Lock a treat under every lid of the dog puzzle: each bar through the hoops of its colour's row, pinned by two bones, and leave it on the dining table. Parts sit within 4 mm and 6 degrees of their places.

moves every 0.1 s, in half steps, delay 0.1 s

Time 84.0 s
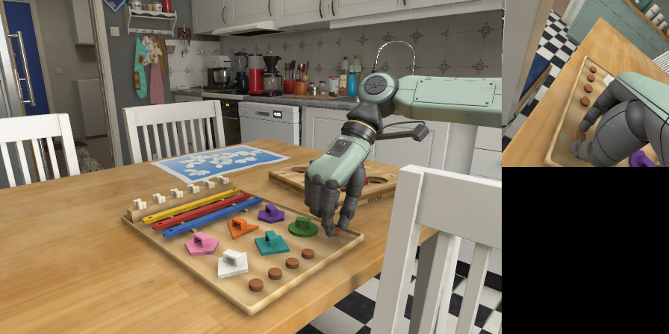C516 R538569394499600500419499442006t519537649i521573651m508553585r487549576e630509366

R521438561499502498500
R528460584
R533480597499502498500
R536492602501504497500
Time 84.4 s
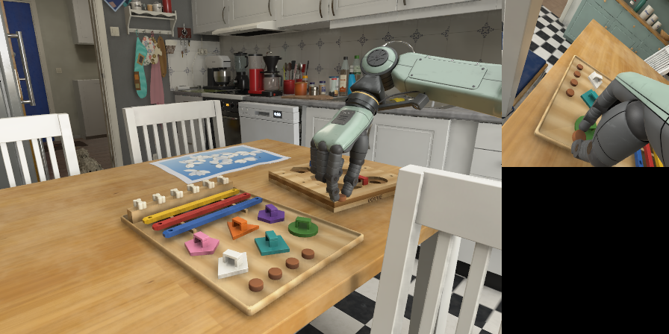C516 R543559411498600499418498443006t519537649i521573651m508553585r487549576e624509370

R538498603501504497500
R538500603
R538500603501504497500
R536502604
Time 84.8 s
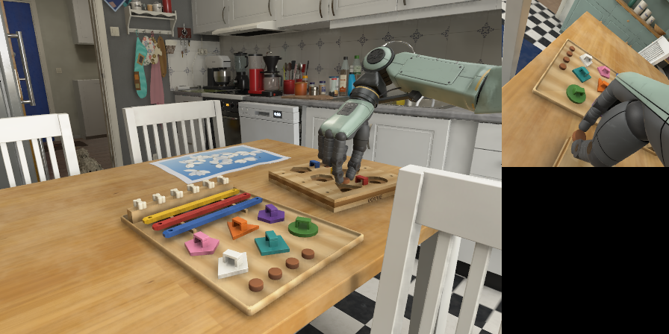C516 R552559434499600499416498446006t519537649i521573651m508553585r487549576e618508381

R536502604501504497500
R538500603
R538500601502502499500
R538502601502504499500
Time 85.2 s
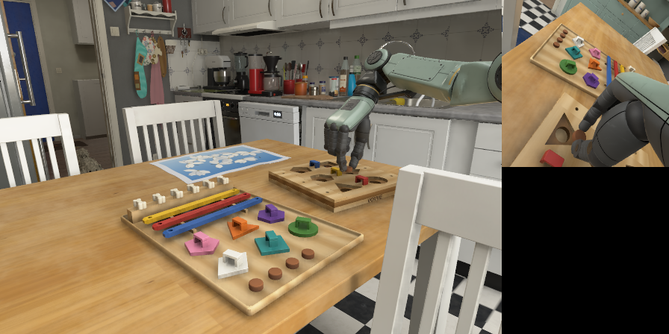C516 R560559456499600499415498448006t519537649i521573651m508553585r487549576e614505397

R537506599
R535514594503502497500
R526522574
R514532544502502499500
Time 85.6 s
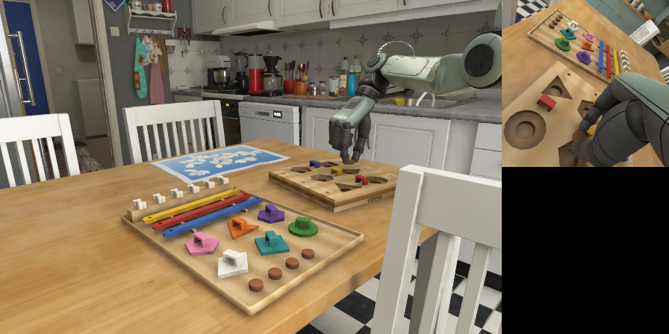C516 R567562475500600499414499449006t519537649i521573651m508553585r487549576e613500411

R506538519
R502536506
R500526500
hold
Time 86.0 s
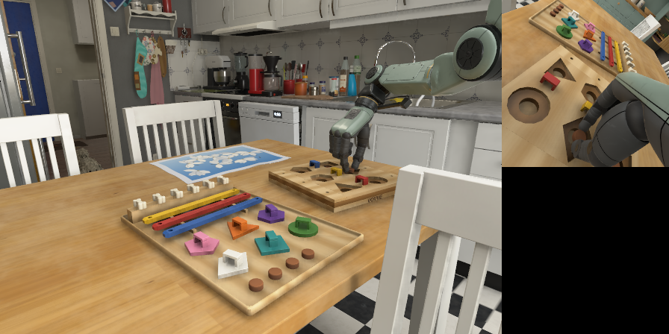C516 R568570479500600499414499450006t519537649i521573651m508553585r487549576e612497417

hold
hold
R499500498
hold
hold
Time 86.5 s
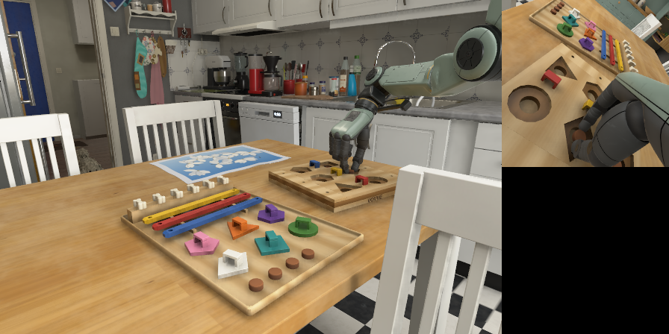C516 R568570479500600500414500450006t519537649i521573651m508553585r487549576e612497417

hold
R502502499
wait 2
Rt500502500i500499500
Rt500501500i500501500
Rt500499500
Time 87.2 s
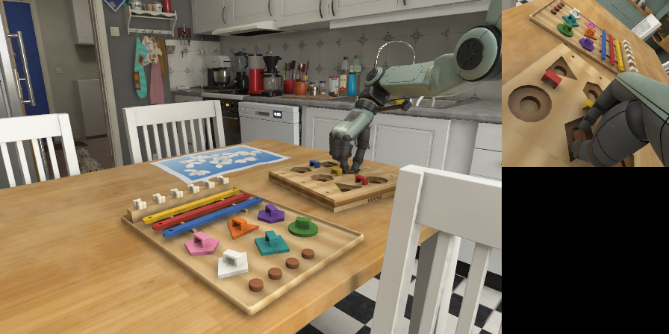C516 R568570479500600500414500450007t519537649i521573651m508553585r487549576e612497417

Ri500501500
Rt500499500i500502500
Rt500498500
Rt500496500i499505500
